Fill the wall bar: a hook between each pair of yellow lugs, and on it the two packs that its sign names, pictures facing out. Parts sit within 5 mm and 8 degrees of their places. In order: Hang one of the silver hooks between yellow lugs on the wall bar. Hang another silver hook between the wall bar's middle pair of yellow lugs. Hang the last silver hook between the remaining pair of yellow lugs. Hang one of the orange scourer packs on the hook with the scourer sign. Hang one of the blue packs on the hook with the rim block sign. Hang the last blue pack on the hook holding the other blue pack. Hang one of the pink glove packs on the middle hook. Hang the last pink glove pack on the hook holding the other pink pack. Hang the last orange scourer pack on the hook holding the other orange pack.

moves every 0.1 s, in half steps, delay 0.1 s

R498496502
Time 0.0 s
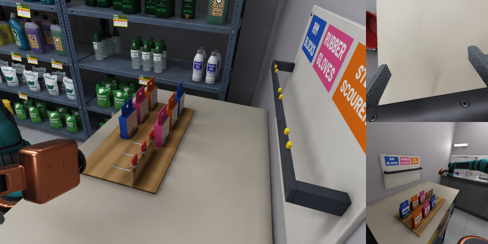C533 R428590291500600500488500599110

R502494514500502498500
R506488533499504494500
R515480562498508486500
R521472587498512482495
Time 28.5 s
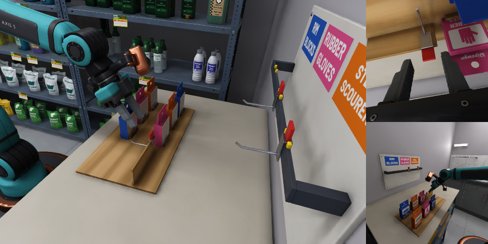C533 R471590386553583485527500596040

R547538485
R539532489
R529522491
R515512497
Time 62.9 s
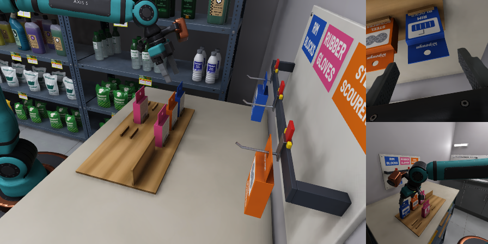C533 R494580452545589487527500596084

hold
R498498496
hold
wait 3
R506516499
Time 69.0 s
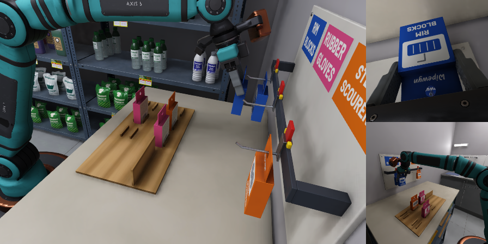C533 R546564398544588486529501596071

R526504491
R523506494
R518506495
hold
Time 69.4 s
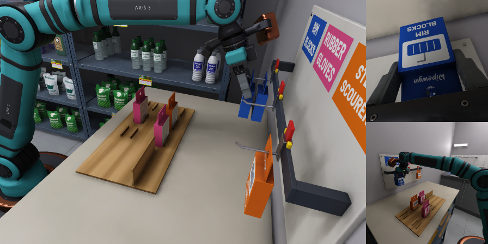C533 R550566397544589486529501596071

hold
R497496501
hold
hold
R499496502500500500513
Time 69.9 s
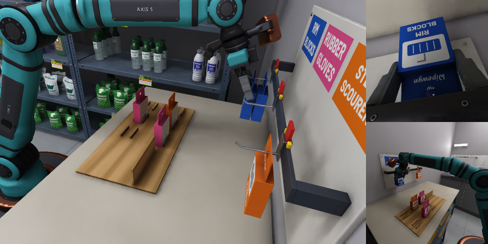C533 R551566397544589486529501596071

hold
hold
hold
R488496504
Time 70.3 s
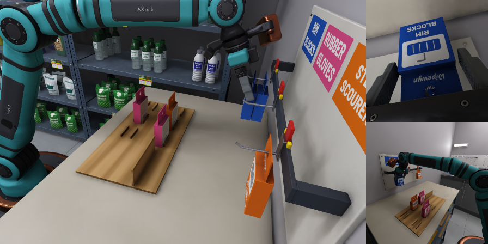C533 R552566397544589486529500596084

R472494510
R447490517
R423488525
R419488527
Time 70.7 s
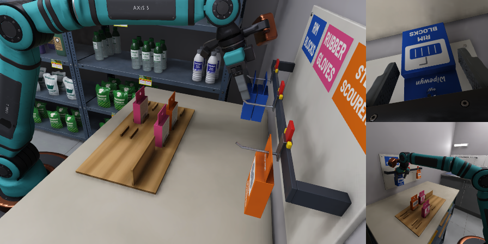C533 R548566398544589486529500596084

R429488522
R455494515
R478496507
hold
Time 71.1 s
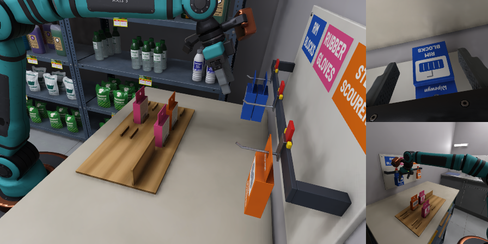C533 R535564401545588486529501596084

hold
hold
R478502511
R455506520
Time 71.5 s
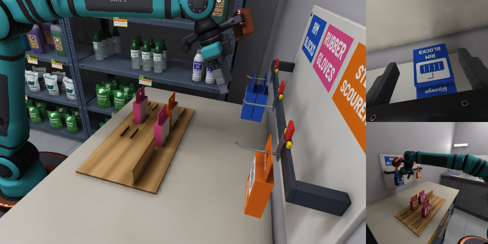C533 R535564402544589486529501596084

R423512535
R403514543500498500500
R390520551
R386520553
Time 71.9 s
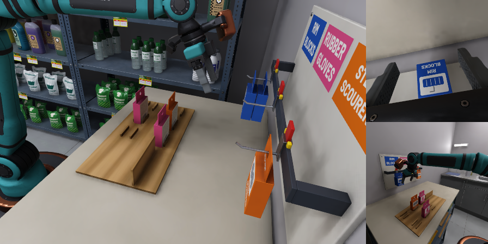C533 R522567407545588486529501596084

R386522552
R385520549
R384522550500498500500
R384520550
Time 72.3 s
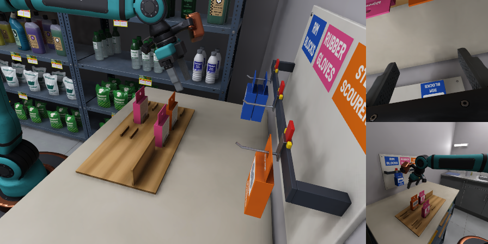C533 R501571417545588486528501596084

R385520551
R388520550
R388522550502498501500
R388522550
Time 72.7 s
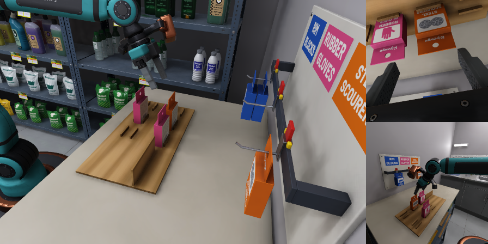C533 R481575426545588486528501596084

R394520547
R406516540
R429512529
R449508522
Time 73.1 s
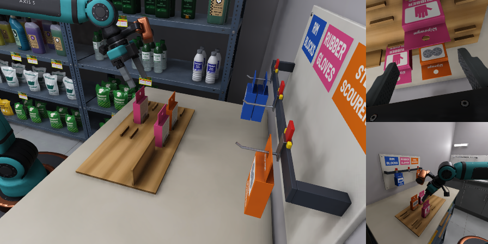C533 R463579433545588487527500596084

R472504511
hold
hold
hold
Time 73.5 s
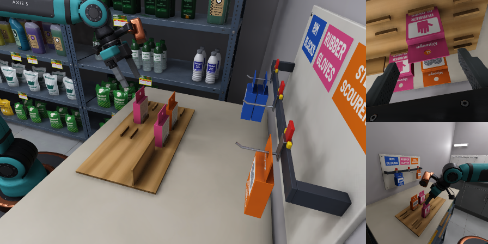C533 R459580436545588487527500596084

hold
hold
R498498499
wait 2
R505516496
R511536495
R519560494
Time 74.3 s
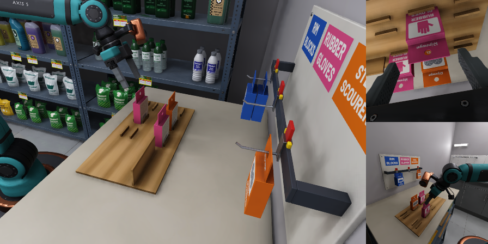C533 R459582435545588487527500596084

R522570494
R523570492
R520564493500500500496
R516548495
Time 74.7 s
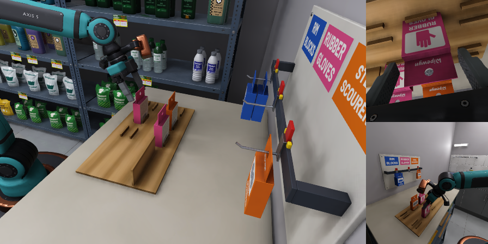C533 R463594434545589487527500596083

R511536495500500500496
R507518498
R501506498500500500496
hold
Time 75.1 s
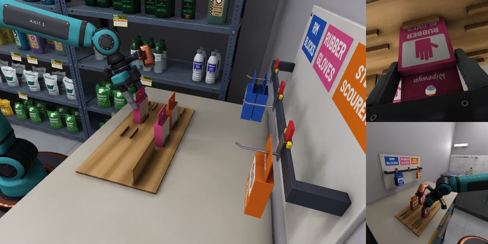C533 R466600433545589487527500596072

R497498500500500500496
hold
R497494500500500500496
R498478499
R500454500
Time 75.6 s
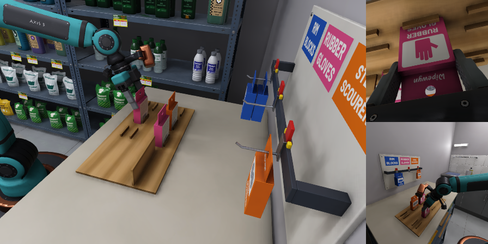C533 R466600433544589487527500596071

R500422500500500500506
R497396500
R498378499
R502374494
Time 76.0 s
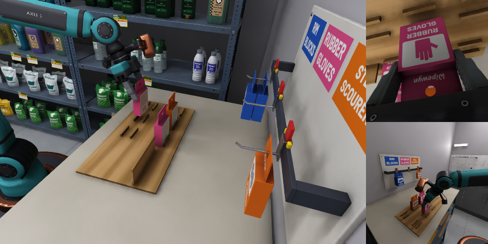C533 R466589433544589487527500596071

R514378481
R528390461
R547416438
R562446417
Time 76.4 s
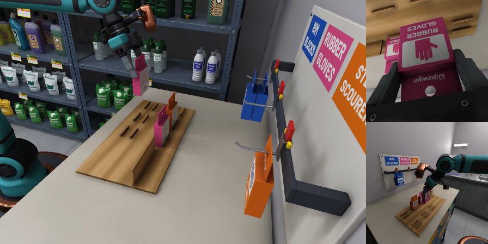C533 R468568431544589488527500596071

R573478402498502499500
R575494396
R575502396
R575502398
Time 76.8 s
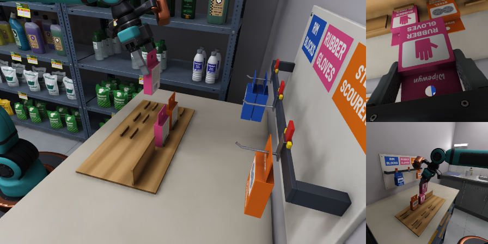C533 R480561415544589488527500596071

R575502399
R575504399500502500500
R575502398
R576502399
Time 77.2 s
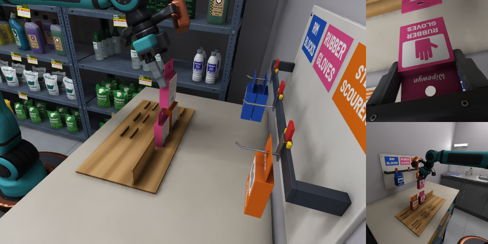C533 R494562396544589487527500596071

R576502399
R575504399
R579502401
R583502409498502499500
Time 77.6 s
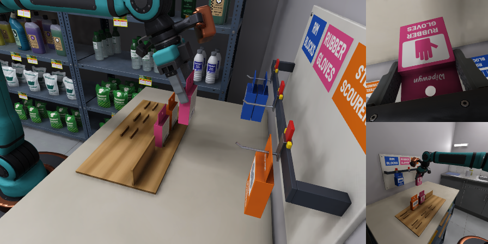C533 R508563378544589487528500596071

R586500426
R582500445
R569496467
R548496482
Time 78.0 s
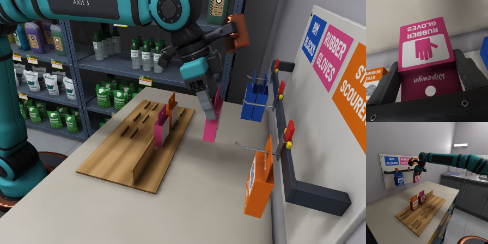C533 R523564364543589487529500596071

R526496494
R508496498
hold
hold
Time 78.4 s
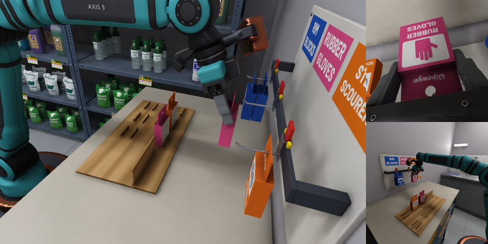C533 R530564361544589487529500596071

hold
hold
R498496503
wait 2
R513496499
R525498495
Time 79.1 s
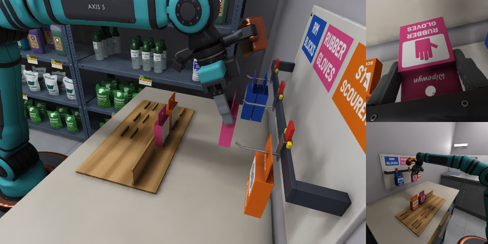C533 R530564361544589486529500596071

R536502490
R536504490
R536504490
R538500490
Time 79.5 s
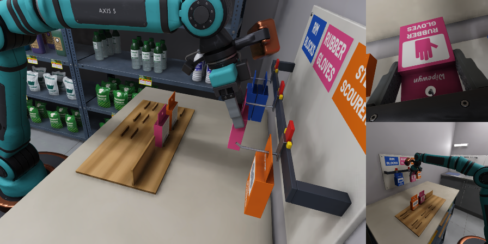C533 R536565359544589487529500596071

R542500488
R545498487
R538500490
R526502494
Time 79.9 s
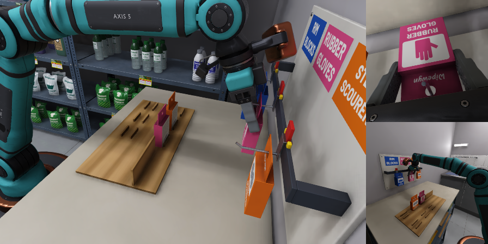C533 R544565357544589487529500596071

R512502496
R503498499
R499496502
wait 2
R496496502500500500513
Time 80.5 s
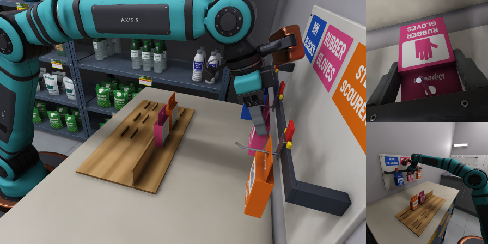C533 R547566356544589487529500596071

hold
hold
R499498502
R489496505
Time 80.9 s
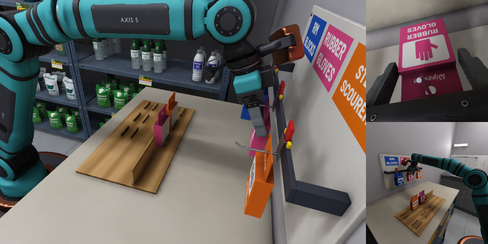C533 R547566356544589487529500596084

R473494511
R447490517
R423486525
R420488525
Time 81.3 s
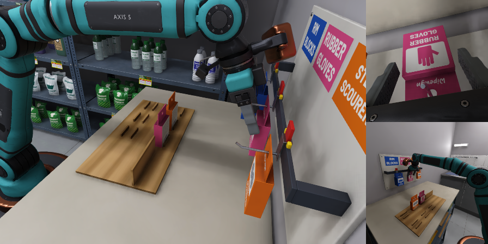C533 R542566358544589487529500596084

R431488523
R455494515
R478496507
R491496503
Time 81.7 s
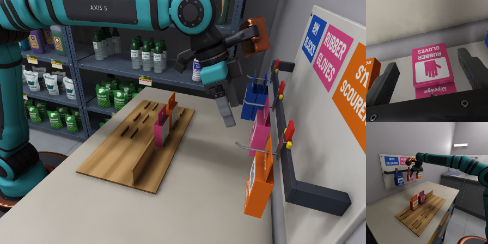C533 R531564361544589486529500596084

hold
hold
hold
R480502518
R460510533
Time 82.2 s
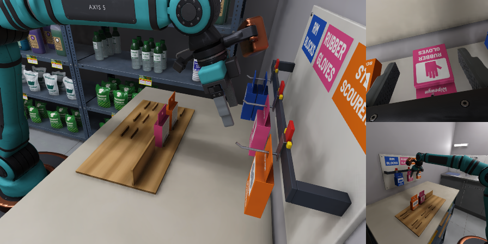C533 R530564361544589487529500596084

R432518558
R413522571498498499500
R402528583
R400528586
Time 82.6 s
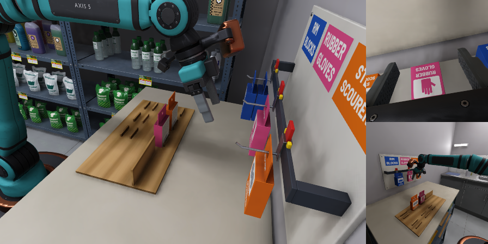C533 R519568371544589486528501596084

R399530586
R400530584502498501500
R400530584
R402530585
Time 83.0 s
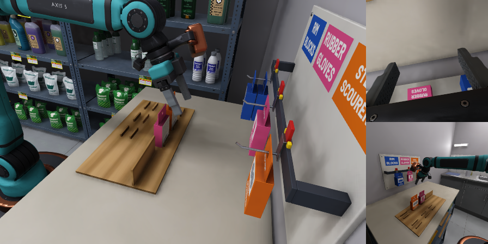C533 R501574386544589487528501596084

R407526579
R415524572500498500500
R435518554
R452512540
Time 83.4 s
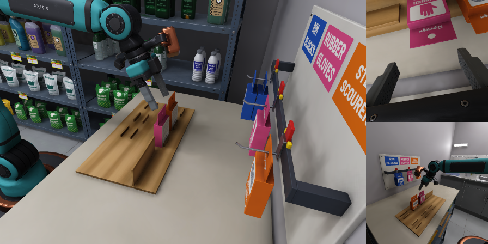C533 R485579400545588487527501596084

R475506521
hold
hold
hold
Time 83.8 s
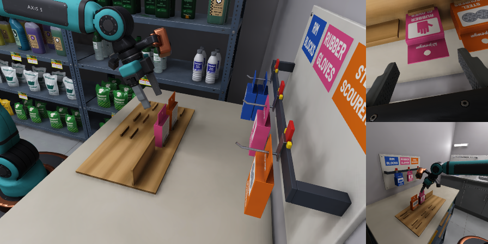C533 R481581404545589487526501596084

hold
hold
R498496499
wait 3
R504516498
R511536495
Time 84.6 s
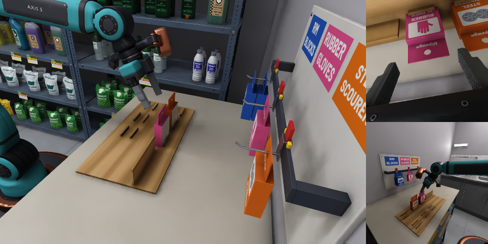C533 R481580403545589487526501596084

R519560494
R523568492
R523570492
R520564492501502498496
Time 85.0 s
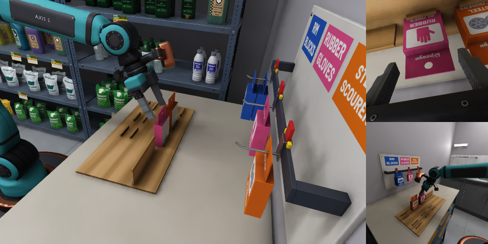C533 R485591402544589487526501596084

R515550496
R510534497500500500496
R506518499500500500500
R500506500500500500496
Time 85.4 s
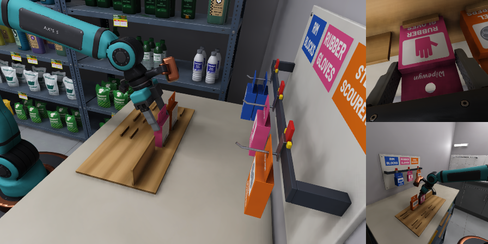C533 R488600401544589487527500596075

hold
R497496500500500500496
hold
R499494502500500500496
R499478502
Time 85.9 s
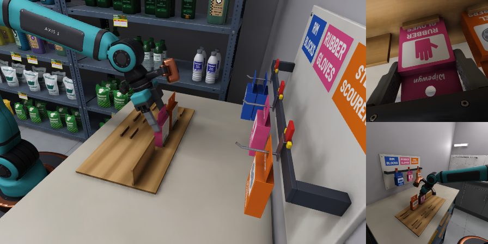C533 R488600401544589487527500596071

R497456500
R497424500500500500506
R500402497
R509388487
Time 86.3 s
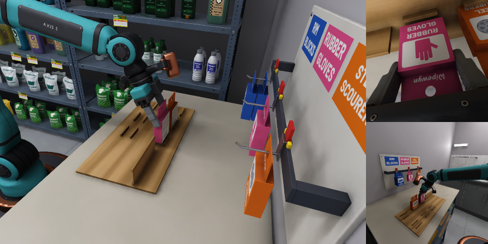C533 R488594401544589487527500596071

R523392472
R543412447
R560436427498502499500
R570456413
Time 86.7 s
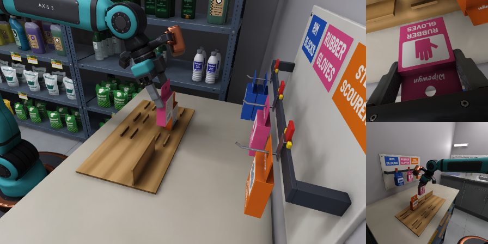C533 R491576397544589488527500596071

R574466408498502499500
R573468407
R574468408
R578470411498502499500
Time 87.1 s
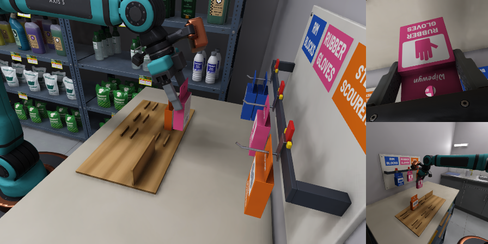C533 R505569381544589487528500596071

R583474417
R586480433
R581486449
R565492469
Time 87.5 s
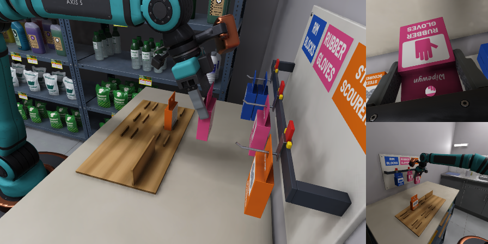C533 R519565366544589487529500596071

R546494483
R525496493
hold
hold
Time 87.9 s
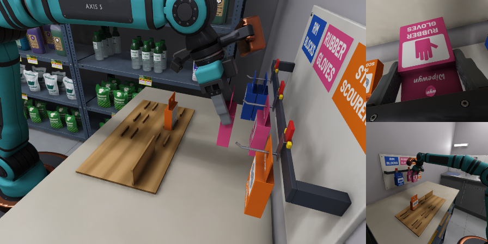C533 R529564361544589486529501596071

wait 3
R498496503
R499496504
hold
hold
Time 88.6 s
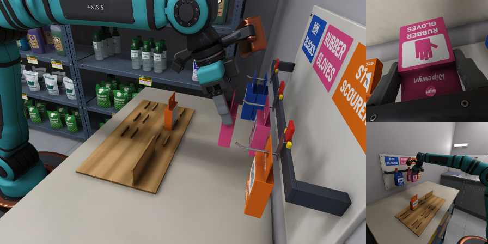C533 R530564361544589486529501596071

hold
R508496498
R521496495502502501500
R530500492
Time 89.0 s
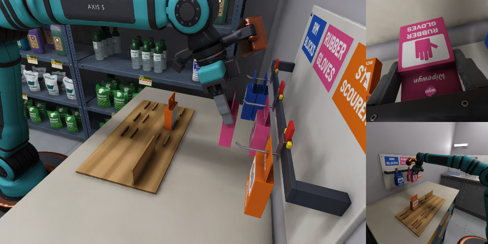C533 R531564361544588486529501596071

R530504492
R527504492
R526504493
R523504494
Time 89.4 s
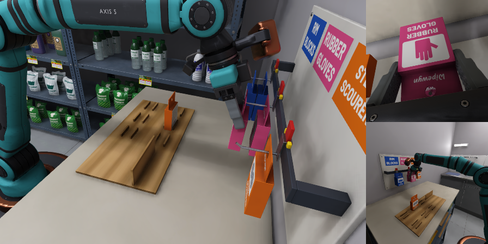C533 R537565359544589487530500596071

R517508497
R508502498
R502498501
hold
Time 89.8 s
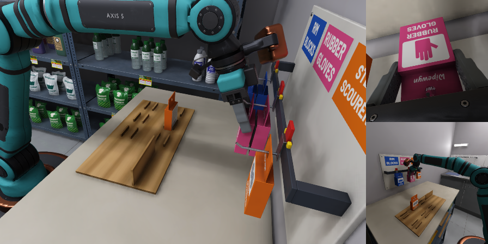C533 R540566358544589486530500596071

hold
R497496501500500500513
hold
hold
R498498503
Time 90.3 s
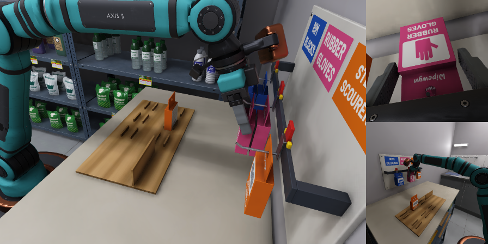C533 R540566358544589487530500596084

R488496507
R472494510
R447490517
R424486523
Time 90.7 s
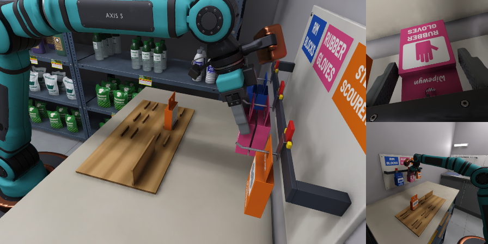C533 R538567359544589487530500596084

R419486527
R429488522
R455492516
R478496507
